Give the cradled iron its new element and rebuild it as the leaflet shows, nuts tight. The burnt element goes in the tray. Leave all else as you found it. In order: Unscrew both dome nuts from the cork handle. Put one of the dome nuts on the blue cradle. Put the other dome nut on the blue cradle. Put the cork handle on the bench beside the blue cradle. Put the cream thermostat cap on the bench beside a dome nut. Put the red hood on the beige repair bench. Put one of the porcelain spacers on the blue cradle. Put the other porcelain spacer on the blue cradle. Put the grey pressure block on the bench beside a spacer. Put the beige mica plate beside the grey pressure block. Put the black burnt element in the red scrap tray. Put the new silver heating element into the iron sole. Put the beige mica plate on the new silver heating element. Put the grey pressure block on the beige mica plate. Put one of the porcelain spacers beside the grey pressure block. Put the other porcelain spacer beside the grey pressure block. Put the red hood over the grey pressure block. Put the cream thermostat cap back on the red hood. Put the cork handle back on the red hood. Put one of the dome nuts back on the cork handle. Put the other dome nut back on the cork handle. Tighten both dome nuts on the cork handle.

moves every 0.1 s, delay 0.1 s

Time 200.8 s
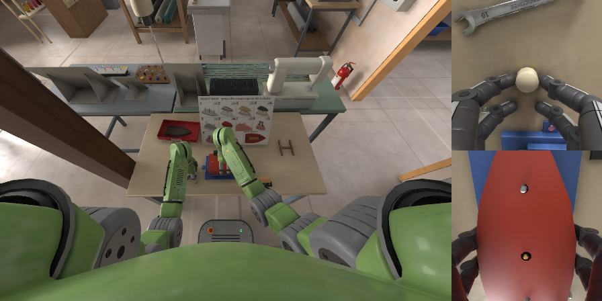C560 R499695339501600500502500400094t518444648i518554647m482557647r482442647e536640271 L453707329500600500498500600023t519520647i518480647m482482646r482517646e451645252 E500560

L501497499t500474487i500537479m500527484r500474484
L501494499t500475489i500535482m500519490r500481490
L500489499t500478491i500532485m500515493r500484493
L500485500t500479492i500530486m500514494r500486494
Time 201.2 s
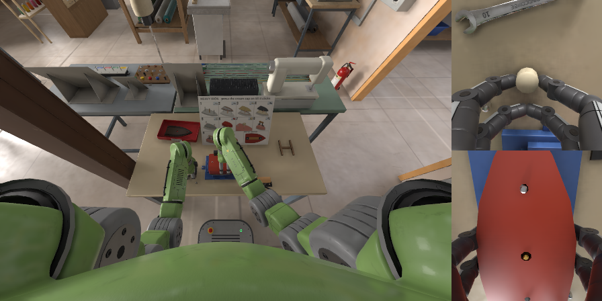C560 R499695339501600500502500400094t518444648i518554647m482557647r482442647e536640271 L453706329500600500498500600020t519518646i518482646m482495640r482505640e451644252 E500560

L500488500t500481492i500528487m500512494r500488494
Lt500484494i500525490m500509496r500491496
Lt500486495i500521492m500506498r500495498
Lt500488496i500519493m500503499r500497499
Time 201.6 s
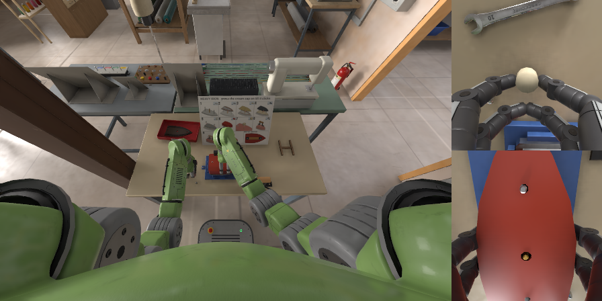C560 R499695339501600500502500400094t518444648i518554647m482557647r482442647e536640271 L453702329500600500498500600021t519518646i518482646m482494642r482505642e451644252 E500560

Lt500490497i500515495m500501500r500500499
R500502499500499501500 Lt500491497i500513496m500498501r500502501
R500506499 Lt500492497i500511496m500497501r500503501
R501505499 Lt500493497m500496501r500503501
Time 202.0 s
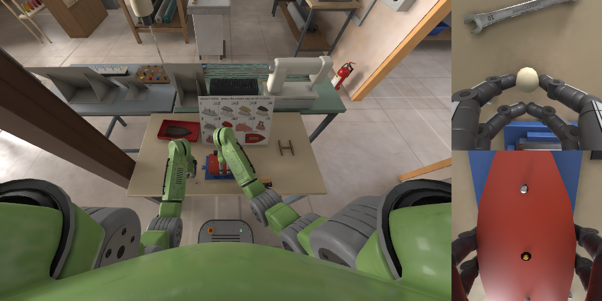C560 R499695339500600500503500400094t518444648i518554647m482557647r482442647e536640271 L453702329500600500498500600022t519519647i518481647m482493643r482507643e451644252 E500560

R501502499t500522500i500463496m500460497r500543497 Lt500493498i500510497r500503501
R501501499t500508501i500487501m500486502r500515502 Li500511496m500499500r500501500
Rt500499500i500501500m500501500r500499500 Lt500489496i500515494m500505498r500495498
Rt500499500i500501500m500501500r500499500 Lt500488496i500516494m500506498r500494498
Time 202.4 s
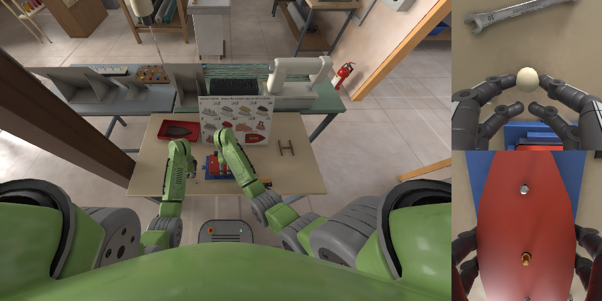C560 R499697339500600500503500400095t518444648i518555647m482558647r482441647e536640271 L453702329500600500498500600022t519520647i518481647m482490644r482510644e451644252 E500560

Rt500498500i500501500m500501500r500499500
Rt500498500i500501500m500501500r500498500 Lt500489496i500515495m500502499r500498499
Rt500494500i500506500m500505500r500495500 Lt500490497i500514496m500500499r500500499
Rt500493499i500509500m500507500r500494500 Lt500491497i500512497m500499501r500501501
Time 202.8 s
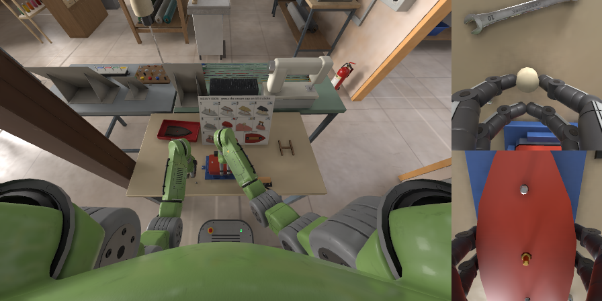C560 R499697339500600500503500400101t518440648i518558647m482561647r482438646e536640271 L453702329500600500498500600022t519519647i518482646m482493642r482507642e451644252 E500560

Ri500507500m500505500r500496500 Lt500492497i500512496m500498501r500502501
Rr500499500 Li500512496m500498501r500502501
Lt500493498i500511497m500498501r500502501
Rr500501500 Li500510497m500498501r500502501
hold
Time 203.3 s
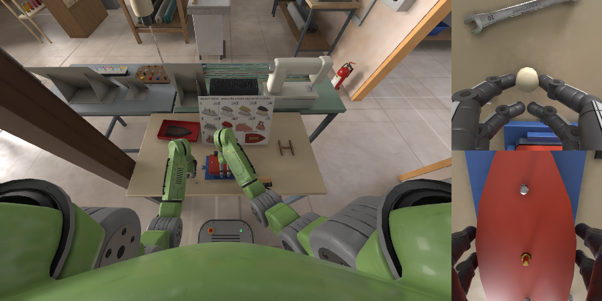C560 R499697339500600500503500400116t518434646i518566647m482567647r482433646e536640271 L453702329500600500498500600022t519519647i518481647m482490644r482509644e451644252 E500560

hold
Lt500494498i500509497m500498500r500502500
Li500508497
Lt500495498m500498500r500502500
R500496499 Lt500493498i500511497m500501500r500499500
R501478498 Lt500491496i500514495m500504498r500496498
R505461497t500503500i500499499m500498499r500503500 L503497499t500486495i500520492m500511496r500489496
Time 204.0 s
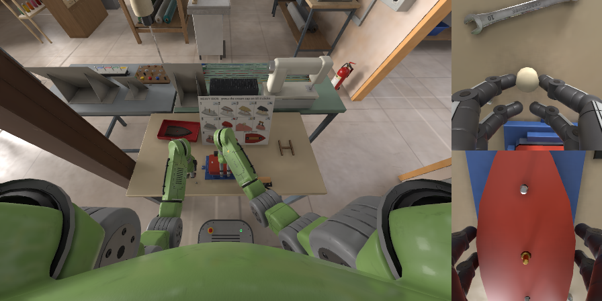C560 R499696339500600500503500400116t518434646i518566647m482567647r482434646e536640271 L453702329500600500498500600022t519520647i518481647m482488644r482511644e451644252 E500560

R518463489t500509500i500493499m500492499r500509500 L513483501t500475488i500534482m500523487r500477487
R532476481500501500500t500512500i500489500m500489500r500512500 L524469503t500466481i500546470m500532478r500468478
R542488476i500488500m500487500r500512500 L533465505i500546469
R546495474t500506500i500488500m500487500r500512500 L538469507t500466481i500547469m500530479r500470479
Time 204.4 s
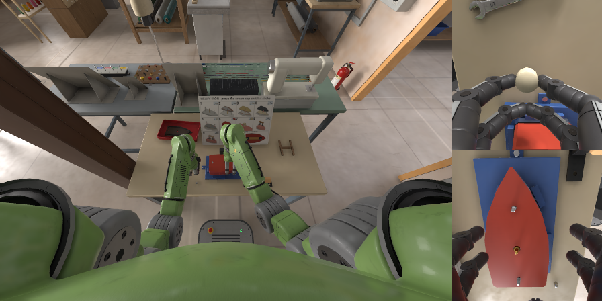C560 R509682334499600501502502400097t518444647i518557647m482558646r482444646e540639267 L460693331500600500498500600020t519518646i518482646m482495641r482505641e452642254 E500560

R546499474t500504500i500488500m500488500r500512500 L542475508i500547468
R546500474499501499500t500505500i500488500m500488500r500512500 L544481509
R545500474t500507500i500488500m500488500r500512500 L546489509
R545500474t500508500i500488500m500488500r500512500 L547495509500499499500
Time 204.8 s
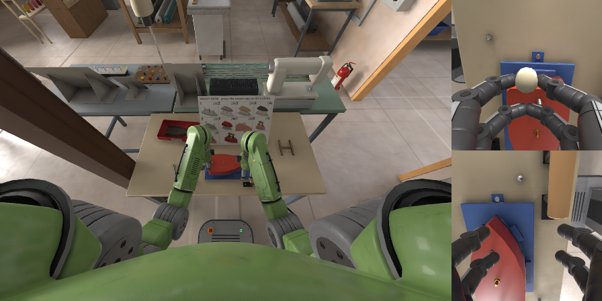C560 R527681323499600501501501400077t518450647i518543647m482543646r482458646e547640253 L477684335499600500498500600020t519517646i518482646m482495641r482504641e455639262 E500560

R542501475t500509500i500488500m500488500r500511500 L548498509
R536501478t500509500i500495500m500495500r500505500 L546498509
R522500486t500511500i500495500m500495500r500504500 L539501507
Ri500499500m500499500r500501500 L529505505
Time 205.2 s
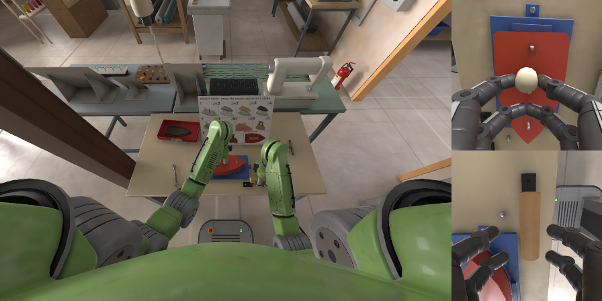C560 R544682314499600501501501400054t518461647i518532647m482531646r482469647e550639240 L497683339499600500497500600020t519517646i518482646m482495641r482504641e463637271 E500560

Rt500508499i500485497m500485497r500515497 L515505503
Rt500501500i500498500m500499500r500502500
Rt500504499i500495499m500496499r500504499
Rt500502500i500506501m500506501r500494501
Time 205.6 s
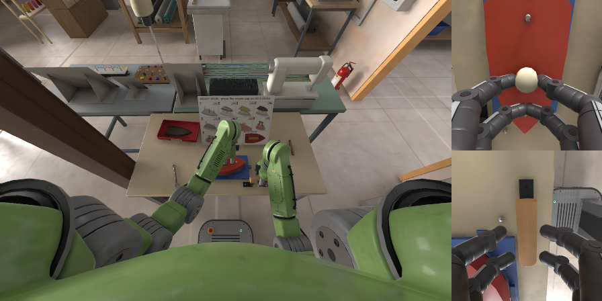C560 R544682314500600500501500400039t518469646i518524646m482525646r482476646e550639239 L503685340500600500497500600020t519517646i518482646m482495641r482504641e467637274 E500560

Rr500496501
R500500499t500500501i500504501
hold
hold
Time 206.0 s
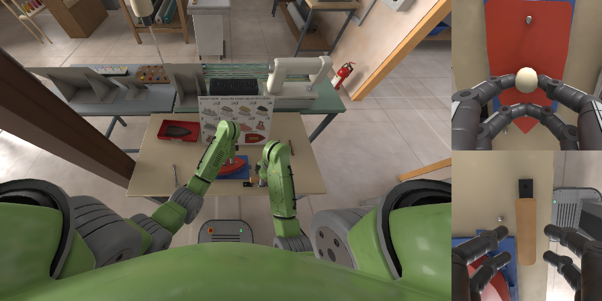C560 R545682314500600500501500400042t518471646i518529647m482529646r482472647e550639239 L503685340500600500497500600020t519517646i518482646m482495641r482504641e466637274 E500560

hold
hold
hold
hold
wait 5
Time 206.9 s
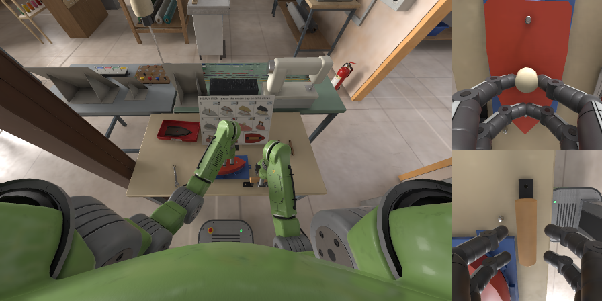C560 R544682314500600500501500400042t518471647i518529647m482529646r482471647e550639239 L503685340500600500497500600020t519517646i518482646m482495641r482504641e466637273 E500560

R499499499
L499500499
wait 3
R499513499 L500501500499500500500
R499524499499501499500 L500504500
R499522499 L500504499
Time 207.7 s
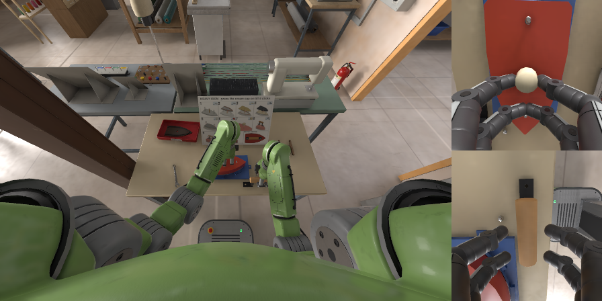C560 R544684314500600500501500400042t518471647i518529647m482529646r482471647e550639239 L503685340500600500497500600020t519517646i518482646m482495641r482504641e467637274 E500560

R499513499500500500500t500503500i500497500m500498501r500503500 L500503499
R500506499t500505500i500495500m500492501r500505500 L500502499
R500501499t500505500i500495500m500495500r500505500 L500502499
Rt500505500i500495500m500494500r500505500 L499502498
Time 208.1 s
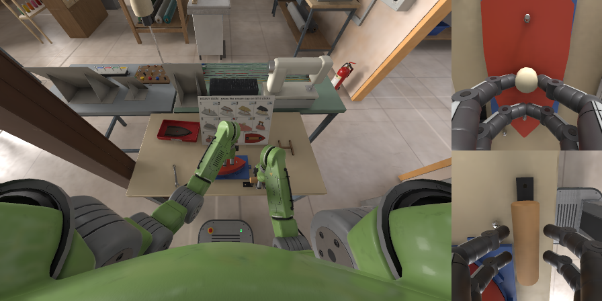C560 R544691314500600499501499400037t518473647i518527647m482527647r482474647e550641238 L503687340500600499497501600020t519517646i518482646m482495641r482504641e467637274 E500560

Rt500505500i500495500m500495500r500505500
Rt500504498i500494498m500493498r500506498
Rt500513495i500481493m500480492r500519493
Rt500521491i500471487m500470486r500529487
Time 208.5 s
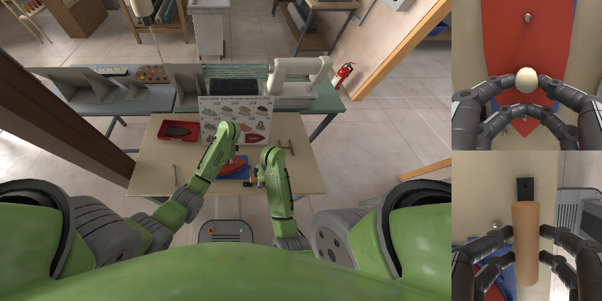C560 R544691314500600499501499400027t518479647i518522647m482521647r482479647e550641239 L503687340500600499497501600019t519517646i518482646m482495641r482504641e467637274 E500560

Rt500521492i500471487m500470486r500530487
R499497499t500521491i500471487m500470486r500530486
R499494499t500520492i500472488m500471487r500528487
R499488499t500518493i500474489m500472488r500527488
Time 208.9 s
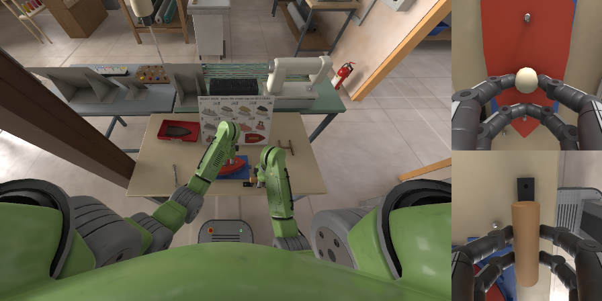C560 R544691314500600499501499400023t518481646i518519646m482519646r482481646e550641239 L503687340500600499497501600019t519517646i518482646m482495641r482504641e467637274 E500560

R500485499t500517493i500475489m500474488r500526489
R500489499i500476490m500475489r500525489
Rt500516494m500475490r500524490
Ri500477491m500476490
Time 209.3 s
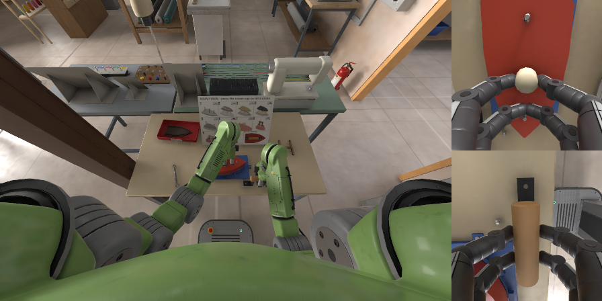C560 R544686314500600500501500400023t518480646i518520646m482519646r482480646e550640239 L503687340500600499497501600019t519517646i518482646m482495641r482504641e467637274 E500560

Rr500523490
R501498502 Lt499467482i501548468
R508494518t500515494i500478491m500477490r500522491 L499498498
R518491534 L500495498
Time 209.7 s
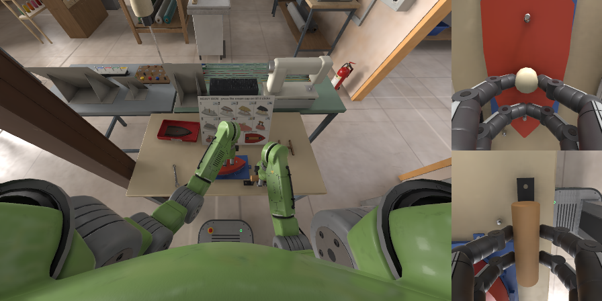C560 R545686315500600499501499400023t518480646i518520646m482519646r482480646e550640240 L503687340500600499497501600019t518517646i518482646m482495641r482504641e467637274 E500560

R528493539 L502493499
R533497534 L504492500
R523499520 L507491499
L509492498
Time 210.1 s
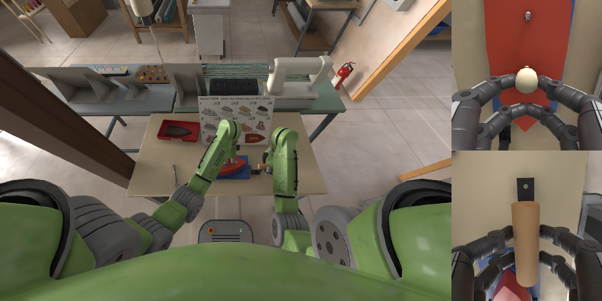C560 R557684330500600499501499400023t518480646i518520646m482519646r482480646e550638254 L505684340500600499497501600019t518517646i518482646m482495641r482504641e467637274 E500560

L506494497
R499498497 L501497497500500500500
hold
hold
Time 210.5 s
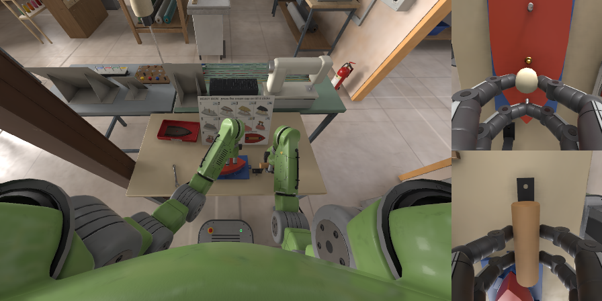C560 R557683331500600499501499400023t518480646i518520646m482519646r482480646e550638256 L507682340500600499497501600019t518517646i518482646m482495641r482504641e468636275 E500560

hold
hold
L492504500
L486507501
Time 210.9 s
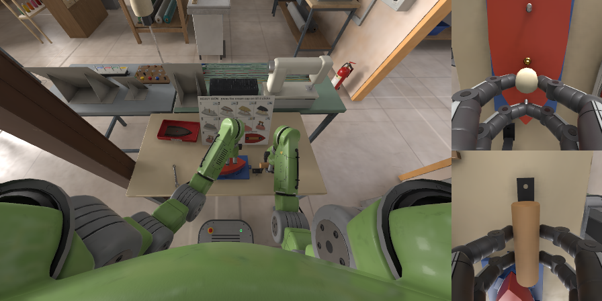C560 R558684331500600499501499400023t518480646i518520646m482519646r482480646e550638256 L506682340500600499497501600019t518517646i518482646m482495641r482504641e468636275 E500560

L489506500
L495502499
hold
hold
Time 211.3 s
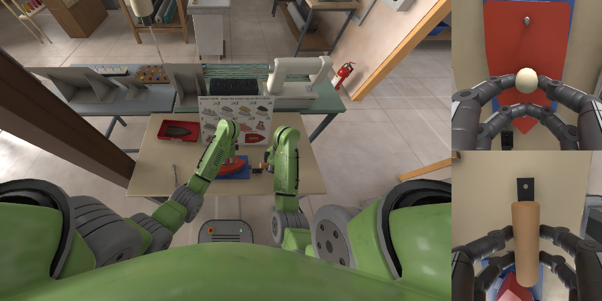C560 R558683331500600499501499400023t518480646i518520646m482519646r482480646e551638256 L503685340500600499497501600019t518517646i518482646m482495641r482504641e467637274 E500560

L500500499501500501500
L500502498
L500503497
L499502497
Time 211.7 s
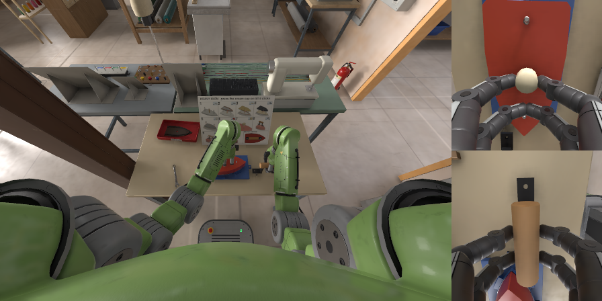C560 R557684331500600499501499400023t518480646i518520646m482519646r482480646e550638256 L503685340499600500497500600019t518517646i518482646m482495641r482504641e466637274 E500560

L499502499
R499499499 L499502499
L499502499
L500502499
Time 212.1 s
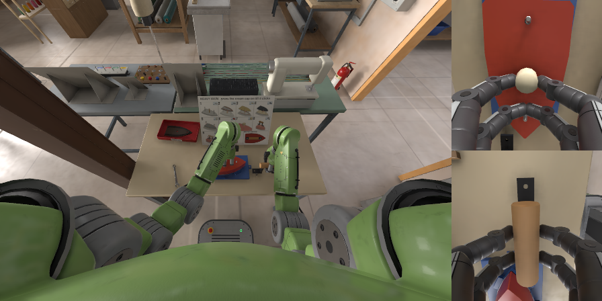C560 R557684331500600499501499400023t518480646i518520646m482519646r482480646e551638256 L503687340499600500497500600019t518517646i518482646m482495641r482504641e466637273 E500560

L500501499
hold
hold
L500496499
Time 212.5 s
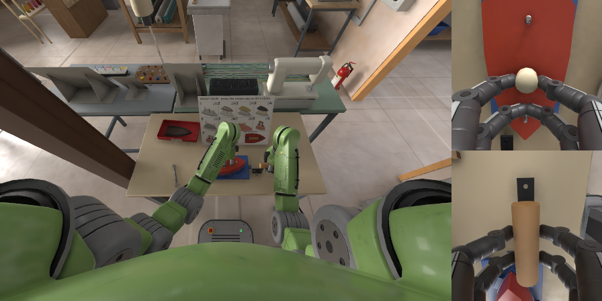C560 R557683331500600499501499400023t518480646i518520646m482519646r482480646e551638256 L503687340499600500497500600019t518517646i518482646m482495641r482504641e466638273 E500560

L500493499
L502491499
L503491499
L506491499
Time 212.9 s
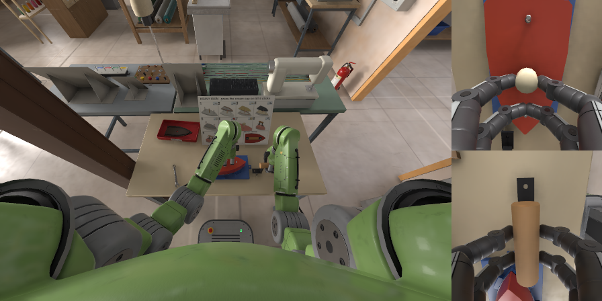C560 R557684331500600499501499400023t518480646i518520646m482519646r482480646e551638256 L504684340499600500497500600019t518517646i518482646m482495641r482504641e467637273 E500560

L509491499
hold
L502498499
hold
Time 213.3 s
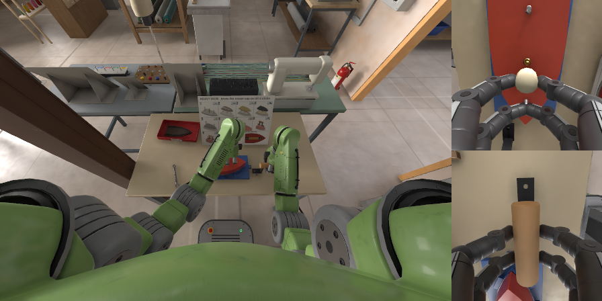C560 R557684331500600499501499400023t518480646i518520646m482519646r482480646e550638256 L506682340499600500497500600019t518517646i518482646m482495641r482504641e468636275 E500560

Lt501467482i499548468
L498500499i499548468
L492504499i499548468
L486508500499500499500i499548468
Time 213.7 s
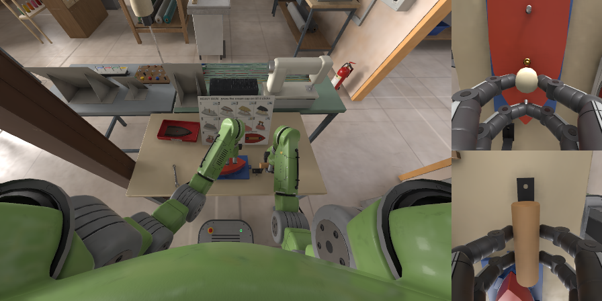C560 R557684331500600499501499400023t518480646i518520646m482519646r482480646e551638256 L506682340499600500497500600019t519517646i518482646m482495641r482504641e468636275 E500560

L489507499i499548468
Li499548468
Li499548468
Li499548468
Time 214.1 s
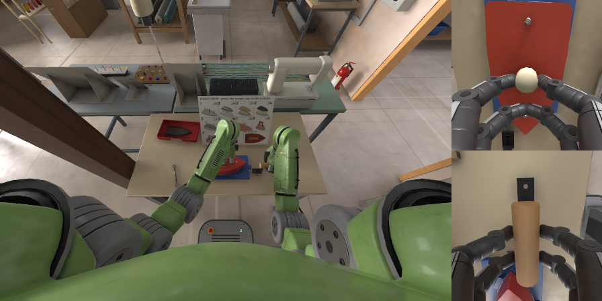C560 R558683331500600499501499400023t518480646i518520646m482519646r482480646e551638256 L503685340500600499497501600019t519517646i518482646m482495641r482504641e467637274 E500560

Li499548468
L500500499i499548468
L500502499501500500500i499548468
L500502499i499548468
L500502499i499548468
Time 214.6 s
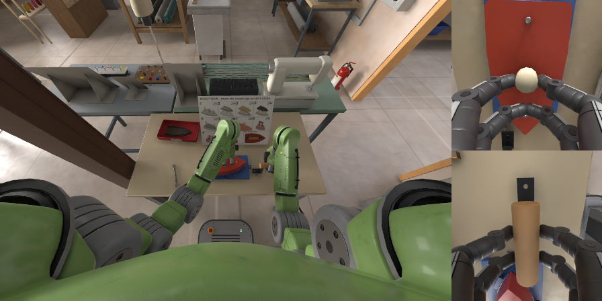C560 R557684331500600499501499400023t518480646i518520646m482519646r482480646e550638256 L503685340500600499497501600019t519517646i518482646m482495641r482504641e466637274 E500560

L500502499500500499500i499548468
L499503499i499548468
L499503499i499548468
L499502499i499548468
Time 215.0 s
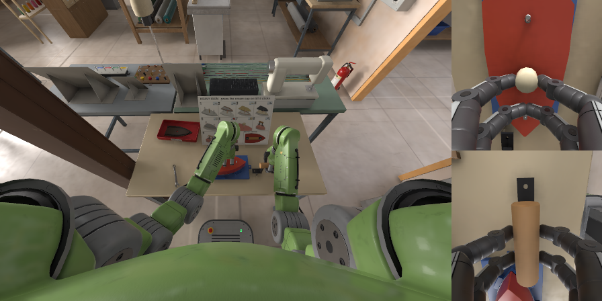C560 R557684331500600499501499400023t518480646i518520646m482519646r482480646e551638256 L503686340501600499497501600019t519517646i518482646m482495641r482504641e466637273 E500560

Li499547468
Li499548468
Li499548468
L500500499i499548467
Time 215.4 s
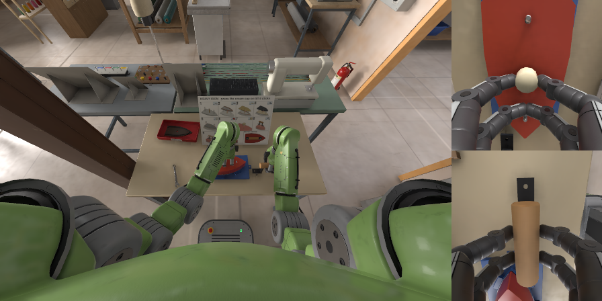C560 R557683331500600499501499400023t518480646i518520646m482519646r482480646e551638256 L503687340501600499497501600019t519517646i518482646m482495641r482504641e466638274 E500560

hold
L500502499i499548468
L500504499i499548468
L500505499i499548467
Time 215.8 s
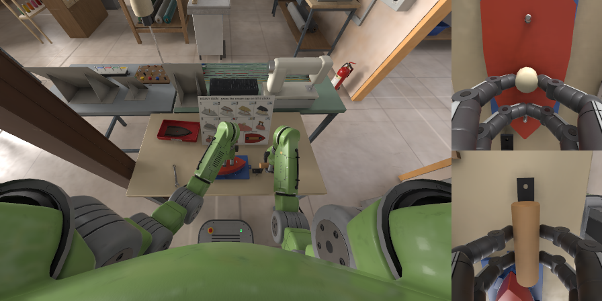C560 R557683331500600499501499400023t518480646i518520646m482519646r482480646e551638256 L503688340501600499497501600019t519517646i518482646m482495641r482504641e466638273 E500560

L500505499
L500506499i499547468
L500507499i499548468
L500509499i499547468
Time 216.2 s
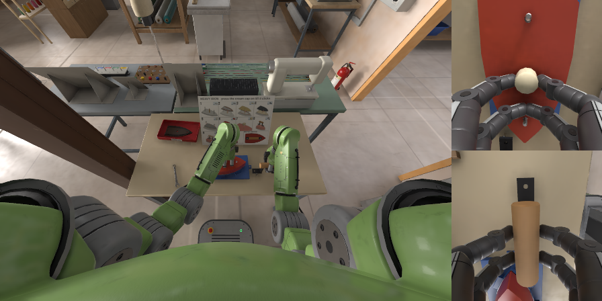C560 R558683331500600500501500400023t518480646i518520646m482519646r482480646e551638257 L503689340501600500497500600019t519517646i518482646m482495641r482504641e466638274 E500560

L500510499
Lt499468482i500547470
hold
L500505498
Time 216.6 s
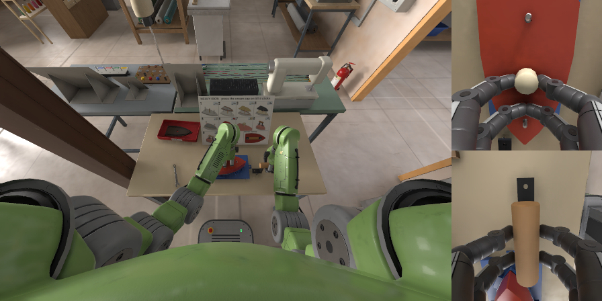C560 R558683331500600500501500400023t518480646i518520646m482519646r482480646e551639258 L504690341500600500497500600019t519516645i518482646m482495641r482504641e467638275 E500560

L500501498
L500498499
L500495498
L500494498
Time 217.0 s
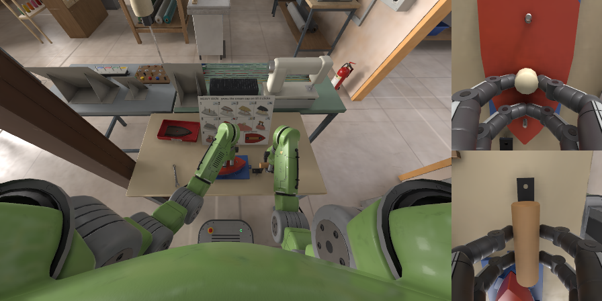C560 R558684331500600499501499400023t518480646i518520646m482519646r482480646e551638256 L503689340500600499497501600019t518517645i518482646m482495641r482504641e466638273 E500560

hold
hold
hold
L501498499t500474487i500538479m500524485r500476485
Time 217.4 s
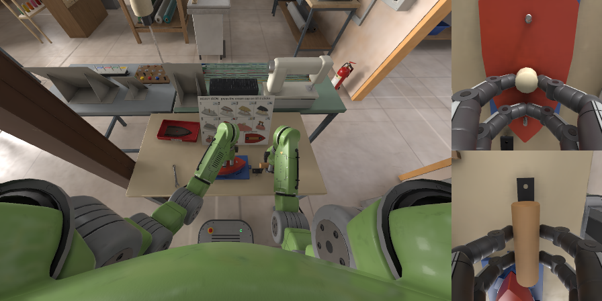C560 R558683330500600499501499400023t518480646i518520646m482519646r482480646e551638256 L503689339501600499497501600019t518517646i518482646m482495641r482504641e466638272 E500560

Lt500491497i500514495m500509496r500491496
Lt500501500i500500501m500500501r500500501
R498497499 Lt500501500i500499500m500499500r500501500
R486483501 L500499499t500501499i500499499m500499499r500501499
R473468503 L498497498t500498499i500502499m500502498r500498498
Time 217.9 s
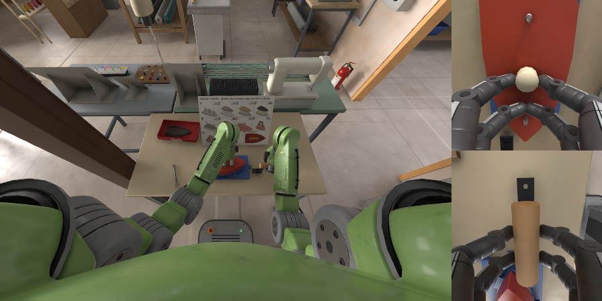C560 R557683331500600499501499400023t518480646i518520646m482519646r482480646e551638256 L503688340501600499497501600024t518520647i518480648m482493643r482506643e466638273 E500560

R465463505e495479510 L489484494t500499499i500501499m500501499r500499499
R461466505500499500500e494473510 L477473488
R456474505e492474510 L464479481t500498500m500499500r500501500
R451483505e490481511 L455493476500500501500m500494503r500507503
